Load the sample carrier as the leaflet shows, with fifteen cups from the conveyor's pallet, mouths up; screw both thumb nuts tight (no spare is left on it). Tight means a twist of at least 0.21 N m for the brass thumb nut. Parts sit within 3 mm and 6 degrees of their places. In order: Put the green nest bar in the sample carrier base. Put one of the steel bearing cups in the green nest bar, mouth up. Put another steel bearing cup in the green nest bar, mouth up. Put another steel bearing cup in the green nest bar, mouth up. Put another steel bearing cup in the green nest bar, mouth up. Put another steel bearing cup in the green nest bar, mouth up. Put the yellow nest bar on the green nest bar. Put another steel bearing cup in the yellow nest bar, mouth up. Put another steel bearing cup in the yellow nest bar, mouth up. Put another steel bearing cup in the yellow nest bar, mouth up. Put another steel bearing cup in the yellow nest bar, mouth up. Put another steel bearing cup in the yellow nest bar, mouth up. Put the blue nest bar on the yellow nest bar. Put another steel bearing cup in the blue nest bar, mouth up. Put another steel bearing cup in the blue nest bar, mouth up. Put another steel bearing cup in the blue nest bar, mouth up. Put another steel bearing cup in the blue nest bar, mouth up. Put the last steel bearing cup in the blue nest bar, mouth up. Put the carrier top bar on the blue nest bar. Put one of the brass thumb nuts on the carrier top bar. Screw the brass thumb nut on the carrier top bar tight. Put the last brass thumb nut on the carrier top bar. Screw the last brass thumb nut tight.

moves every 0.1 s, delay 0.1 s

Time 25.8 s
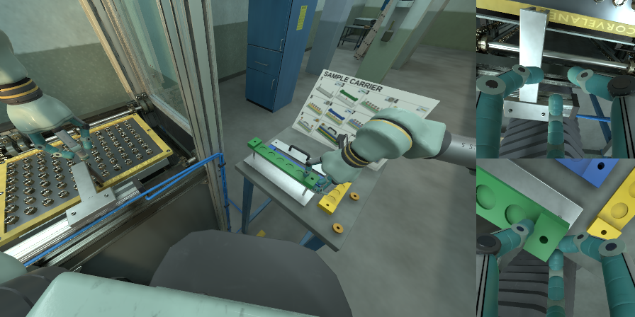C547 R560600317486597521567525430027t500465651i507509641m484510647e631545271 L392571323500600500512500599031t500524647i521488646m479488646e359539266 E508547

hold
R501498500
hold
hold
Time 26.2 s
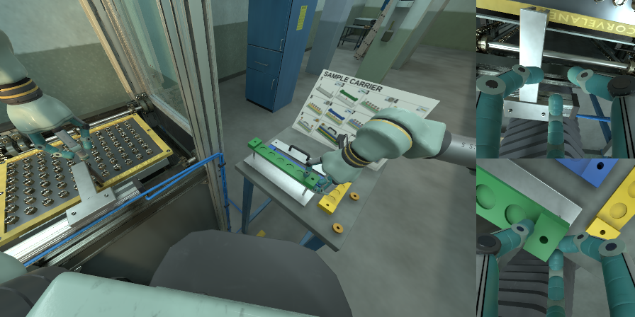C547 R561600318486597521568525431027t500466651i507509641m484510647e631545271 L392571323500600500512500599031t500524647i521488646m479488646e359539266 E508547

hold
R501495498
R501491498
R501488498
R500488499
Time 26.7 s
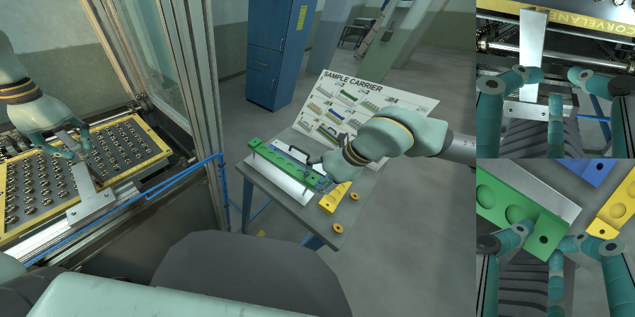C547 R561599317486597521568525431027t500465651i507509640m484510647e631545271 L392571323500600500512500599031t500524647i521488646m479488646e359539266 E508547

R500490499
hold
hold
hold
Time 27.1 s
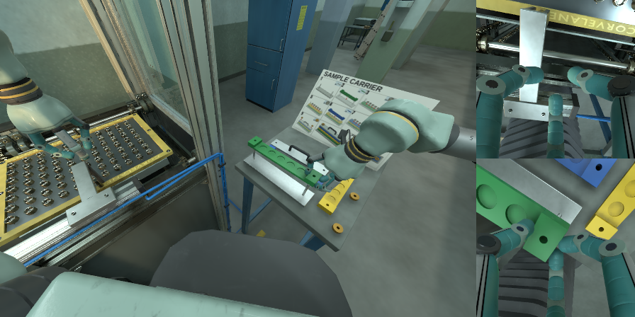C547 R561596317486597520568524431027t500465651i507509640m484510647e630543271 L392571323500600500512500599031t500524647i521488646m479488646e359539266 E508547

hold
R500501499501501501500
R500503499
R500504499501501501500
R500503498
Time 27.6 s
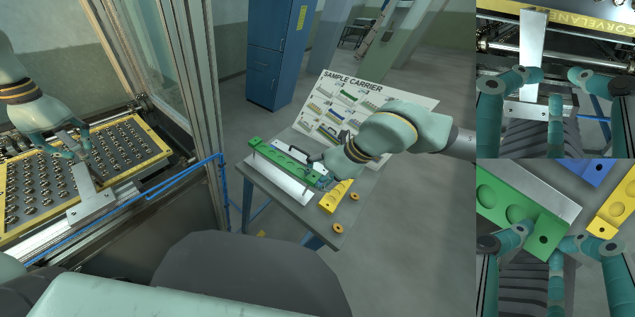C547 R561597318486597521567525430027t500465651i507509640m484510647e630543271 L392571323500600500512500599031t500524647i521488646m479488646e359539266 E508547

hold
R500501497
R501501497
R502501498
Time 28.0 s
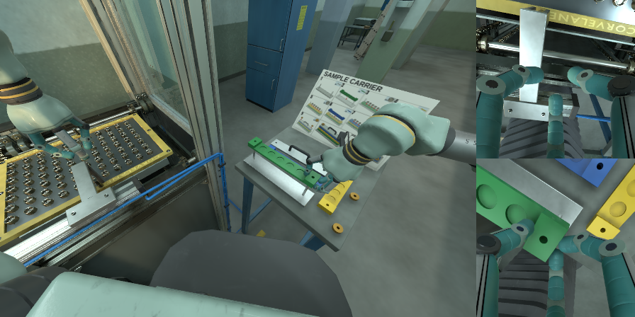C547 R560598317486597521567525430027t500465651i507509640m484510647e630544271 L392571323500600500512500599031t500524647i521488646m479488646e359539266 E508547

R503501499
R502501501
R501501501
R499501501501501501500
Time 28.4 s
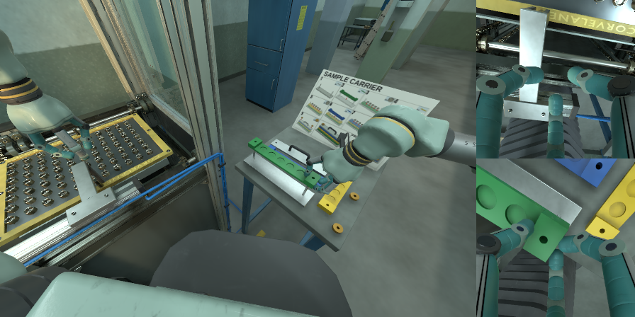C547 R561599318486597521567525430027t500465651i507509640m484510647e631545271 L392571323500600500512500599031t500524647i521488646m479488646e359539266 E508547

hold
R498500498
R499500497
R500499497
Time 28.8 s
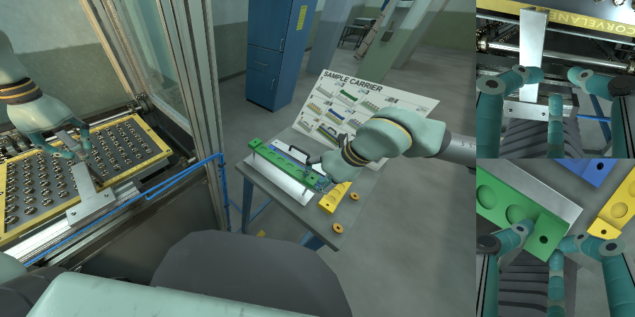C547 R560600318486597521566525429027t500465651i507509640m484510647e630545271 L392571323500600500512500599031t500524647i521488646m479488646e359539266 E508547

R502499497
hold
R502499498
R501498500
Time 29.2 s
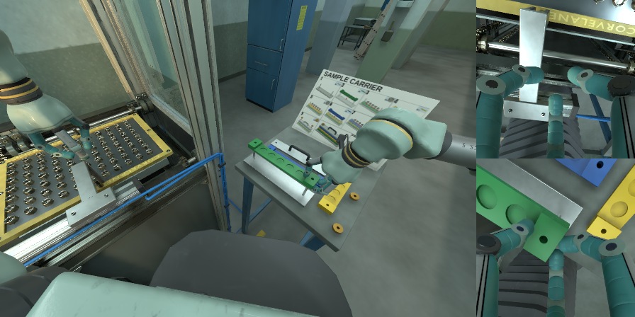C547 R561600317486597521566525430027t500465651i507509640m484510647e631545271 L392571322500600500512500599031t500524647i521488646m479488646e359539266 E508547

hold
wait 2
R500502499
R500506498502499501500
R500513498
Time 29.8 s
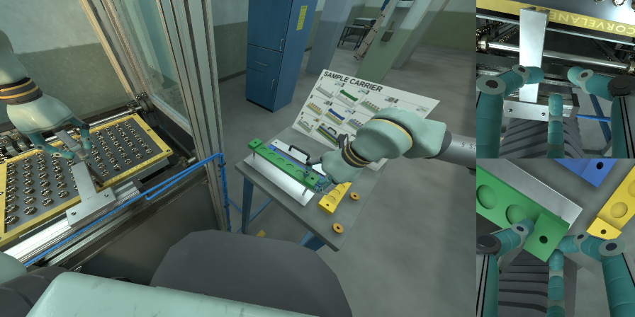C547 R561600318486597521566525429027t500465651i507509640m484510647e631546271 L392571323500600500512500599031t500524647i521488646m479488646e359539266 E508547

R501519498
R501523498
R501525499501500501500
R501526499
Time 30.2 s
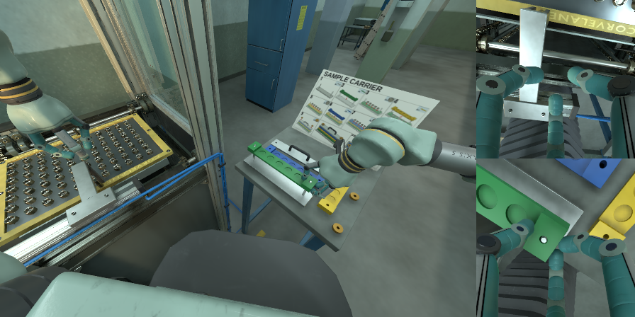C547 R560606318485596522567526430027t500465651i507509640m484510647e631549271 L392571323500600500512500599031t500524647i521488646m479488646e359539266 E508547

R501527499
R501525499
R501523498501500501500
R500517498
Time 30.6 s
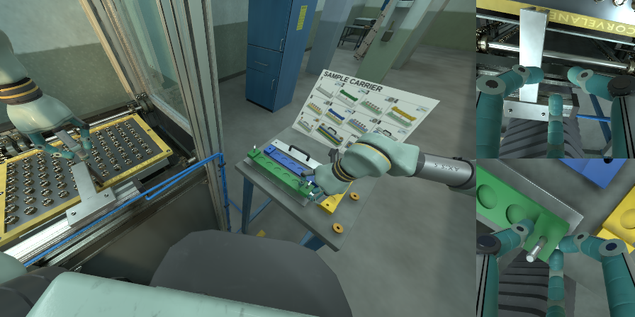C547 R561615318485596522567526430027t500465651i507509640m484510647e631554271 L392571323500600500512500599031t500524647i521488646m479488646e359539266 E508547

R500511498
R500506499
R501502499
hold
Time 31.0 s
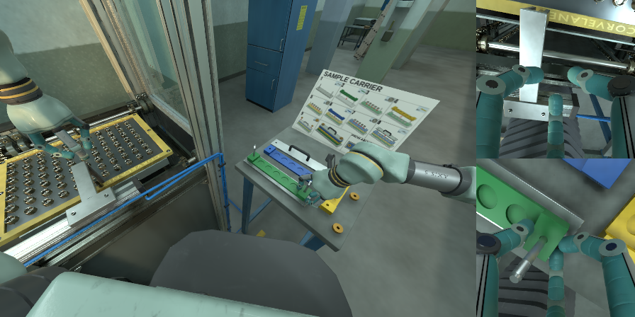C547 R560620317485596522567527430027t500465651i507509640m484510647e631557270 L392571323500600500512500599031t500524647i521488646m479488646e359539266 E508547

hold
Rt500493499i507504500m496502500
Rt500486499i506503499m493504500
Ri506503499
R500499498500500500500t500484499i506504499m494503500
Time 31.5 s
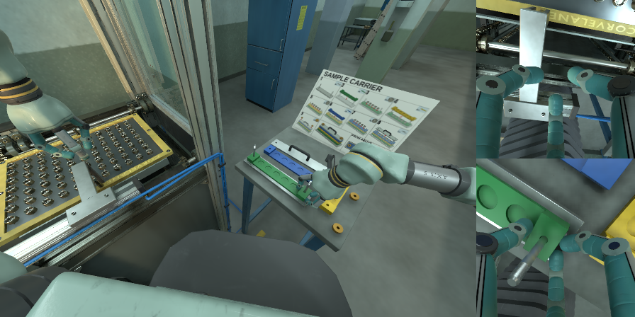C547 R561620318485596522567527430035t500460650i510510640m482512647e631557270 L392571323500600500512500599031t500524647i521488646m479488646e359539266 E508547

Rt500488498i507505500m497501500
Rt500493499i509505501m500500501
Ri507504502m503499502
Rt500501500m507497501
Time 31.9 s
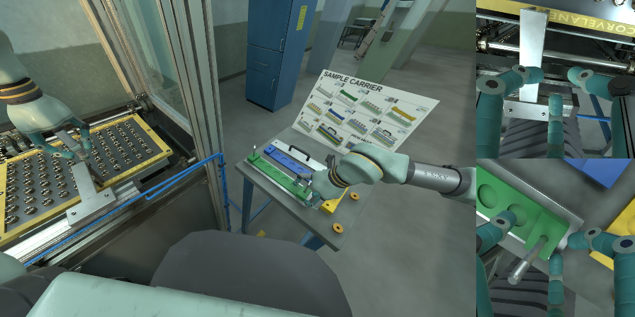C547 R561620318485596522567527430054t500444649i518515639m478514647e631557270 L392571323500600500512500599031t500524647i521488646m479488646e359539266 E508547

Rm507497501
Rm507497500
Rm504499499
Rm500501499
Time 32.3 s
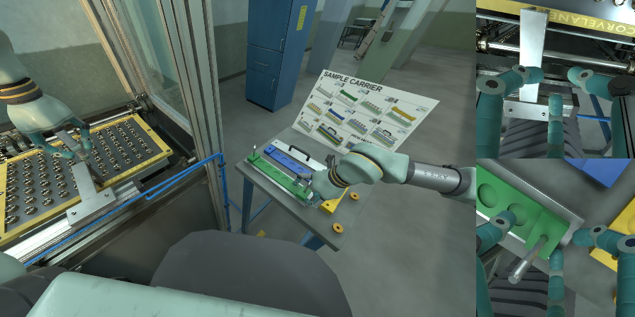C547 R561620317485596522567527430052t500445649i522517641m484510648e631557270 L392571323500600500512500599031t500524647i521488646m479488646e360539266 E508547

Rm494504499
Rm493503499
R501495499t500502500i500499501m495502500
R501488499m495501500
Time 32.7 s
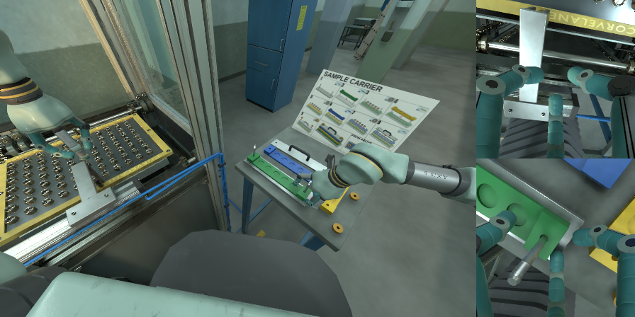C547 R561620317485596522567527430054t500445649i522517641m481513647e631557270 L392571323500600500512500599031t500524647i521488646m479488646e359539266 E508547

R501474499t500503499i500498502m498500500
R500457499t500504499i499497503m499499500e501475502
R501444502t500505499i498496502e500467503
R504436507t500504499i498497502
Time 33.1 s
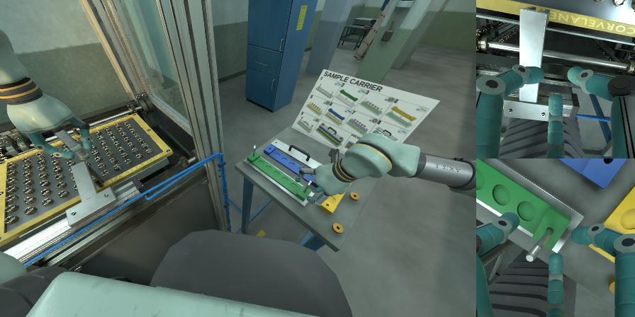C547 R561611318485596523567527430053t500449648i522515644m478513647e631554270 L392571323500600500512500599031t500524647i521488646m479488646e359539266 E508547

R509441520t500503499i500498502
R516453536
R521467550t500501500i501500502
R524477556i500500501
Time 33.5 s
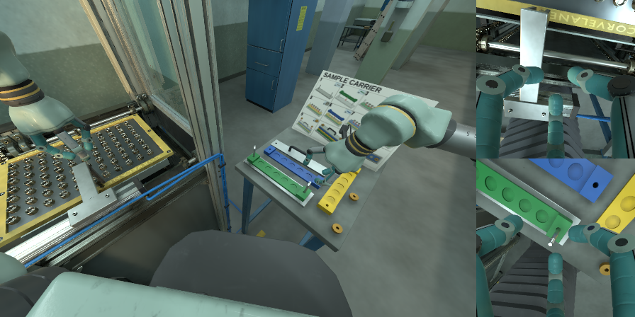C547 R564595325485596522567527430049t500453647i522512646m478512647e631544272 L392572323500600500512500599031t500524647i521488646m479488646e359539266 E508547

R522484552
R517489540
R512493526
hold
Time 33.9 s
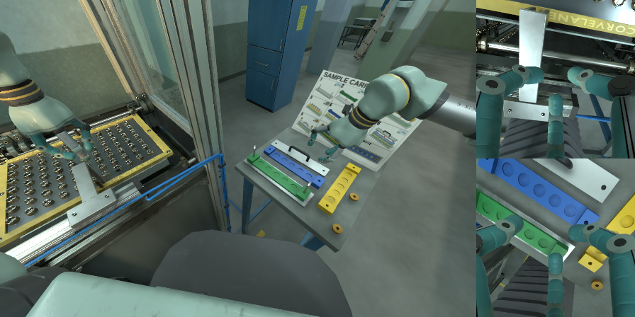C547 R570590341485596522567526430049t500453647i522512647m479512647e627540276 L392572322500600500512500599031t500524647i521488646m479488646e359539266 E508547

hold
hold
hold
B499500499
B491503491
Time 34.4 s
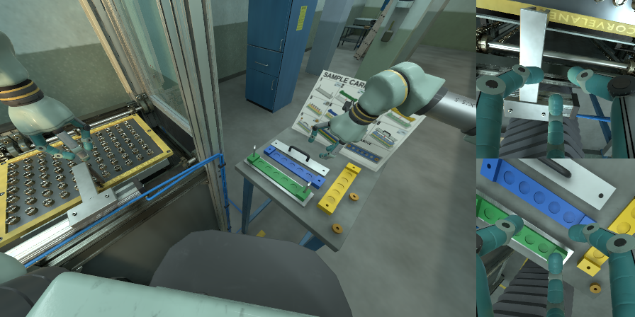C547 R571589344485596522567527430049t500453647i522512647m479512647e626540277 L392572322500600500512500599031t500524647i521488646m479488646e359539266 E508547

B477508477
B463513463
B455515456
B455515457
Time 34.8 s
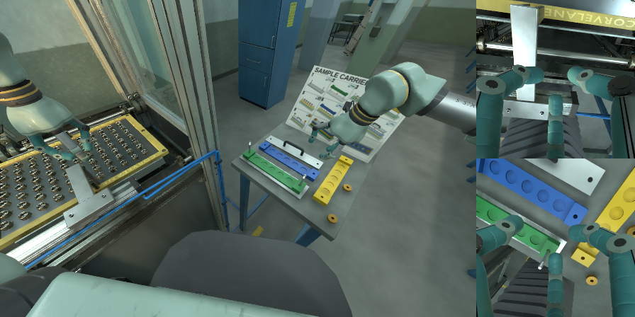C548 R571590342485596522567526430049t500453647i522512647m479512647e625540273 L392572321500600499512501599031t500524647i521488646m479488646e358539262 E508547

R499498499 B464512465
B479506479
hold
hold
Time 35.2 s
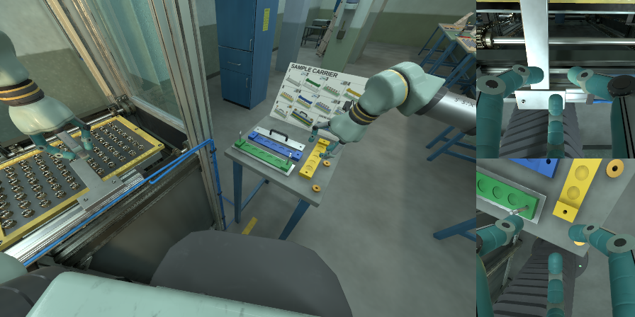C547 R572588345485596524567527431049t500453647i521512647m479512647e627541282 L393571324501600501511499599031t500524647i521488646m479488646e361539271 E508547

hold
hold
hold
hold
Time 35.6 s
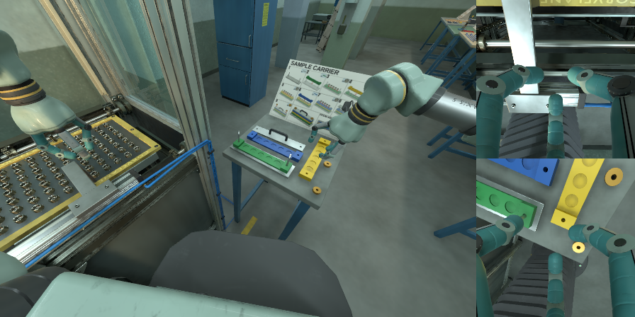C548 R571590343485596522567526430049t500453647i521512647m479512647e625540275 L392572322500600499512501599031t500524647i521488646m479488646e359539264 E508547

hold
hold
hold
hold
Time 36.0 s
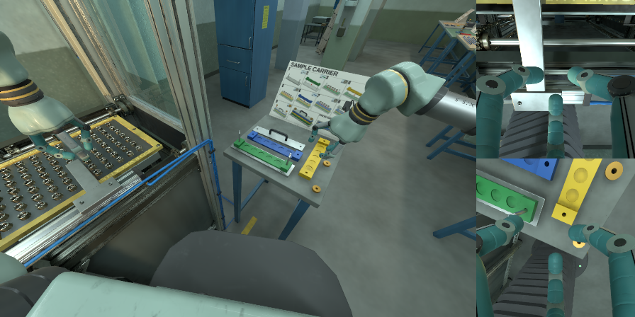C547 R571589344485596523567527430049t500453647i521512647m479512647e626540278 L392572323500600500512500599031t500524647i521488646m479488646e360539267 E508547

hold
hold
hold
L500502507
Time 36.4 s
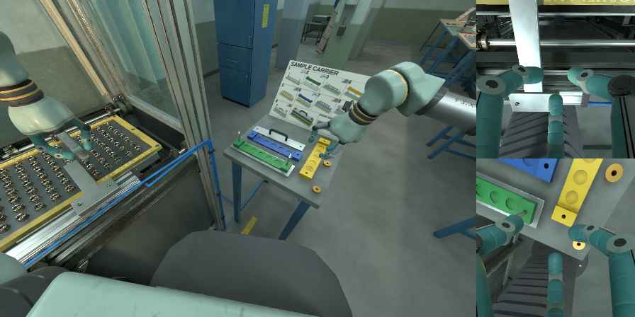C547 R571589344485596522567527430049t500453647i521512647m479512647e626540277 L392572322500600500512500599031t500524647i521488646m479488646e359539266 E508547

L499508520
L498516539
L496523554
L495530566
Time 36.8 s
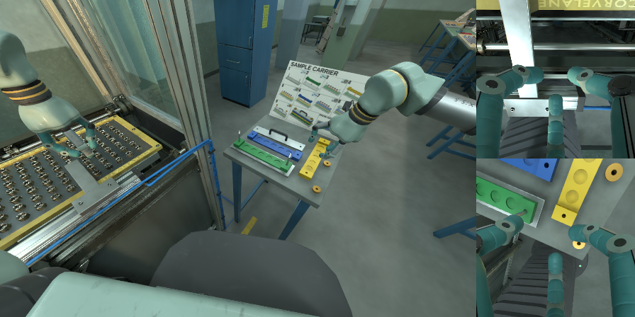C547 R571589344485596522567527430049t500453647i521512647m479512647e626540278 L392574328500600500512500599031t500524647i521488646m479488646e361538270 E508547

L494535572
L494542572
L495547569
L496553562
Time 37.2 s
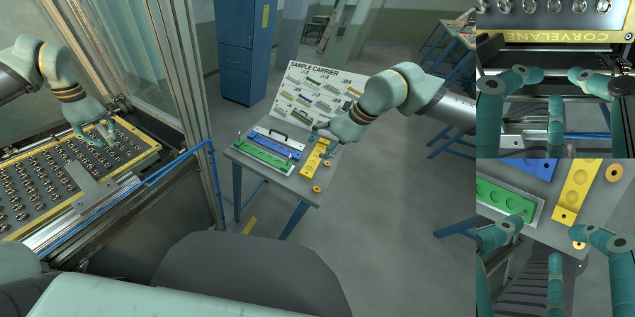C547 R571589344485596522567527430049t500453647i521512647m479512647e626540277 L390585350501600499512501599031t500524647i521488646m479488646e368538284 E508547

L496556554
L497549541502500501500
L498537528
L499521515
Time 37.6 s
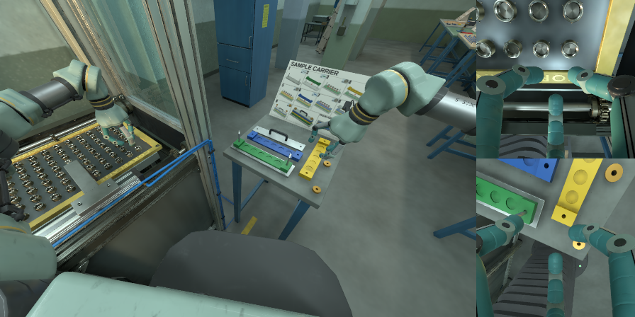C547 R571589343485596522567527430049t500453647i521512647m479512647e626540277 L388603369500600499512501599031t500524647i521488646m479488646e378544299 E508547

hold
hold
hold
hold
